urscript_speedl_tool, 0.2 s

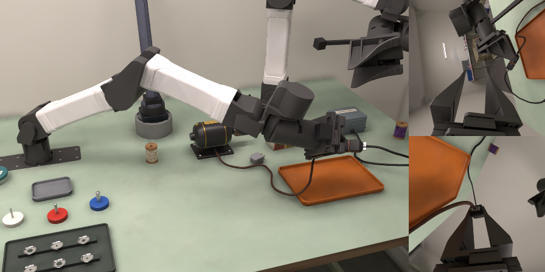R 297 504 835, 94 28 19, 9 -75 66, 24. L 318 366 896, -33 26 -91, 33 93 15, 45. Camera 1403, 0 50 87, 100 0 0

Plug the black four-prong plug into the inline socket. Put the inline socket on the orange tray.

speedl(in_tool([0.089, -0.069, -0.004, 0.69, 0.30, -0.85]), a=5) # right
rq_move(189) # right
speedl(in_tool([0.000, 0.000, 0.000, 0.00, 0.00, 0.00]), a=5) # left
rq_move(103) # left
